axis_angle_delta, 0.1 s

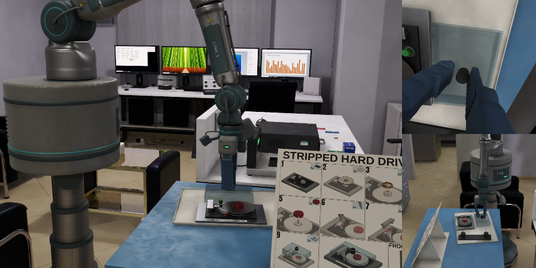R 440 -329 45, 1 -1 -100, 52 85 0, 24. Base. Camera -5 -1391 450, 31 92 -22, 95 -32 1

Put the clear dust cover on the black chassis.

position: 0.0 0.0 0.0; gripper: 0.9
base: 0.0 0.0 0.0
